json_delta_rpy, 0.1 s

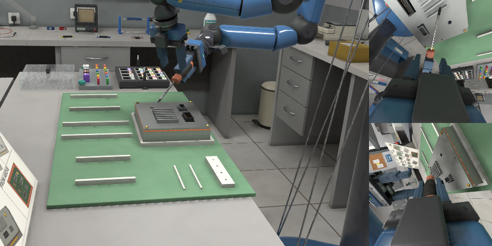R 564 -89 1012, 59 69 -42, -27 -33 -91, 30. L 595 -53 1054, -25 -29 -92, 77 -64 0, 50. Base. Camera 844 1242 1342, -21 -92 -34, -98 20 5

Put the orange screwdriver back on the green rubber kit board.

{"right": {"grip": 0.01}, "base": {"forward": 15.0, "left": -0.3, "turn_left": 0.1}}
